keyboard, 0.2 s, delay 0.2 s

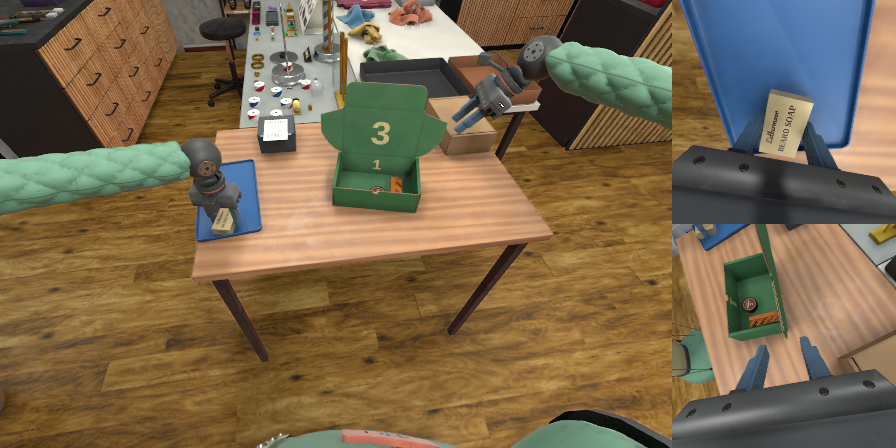R 324 466 731, -59 81 7, 12 0 99, 44. L -299 646 548, 0 100 0, 100 0 -8, 51. Head -5 50. Camera 667, 0 77 64, 100 0 0

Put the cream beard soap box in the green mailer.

L> a1 x7
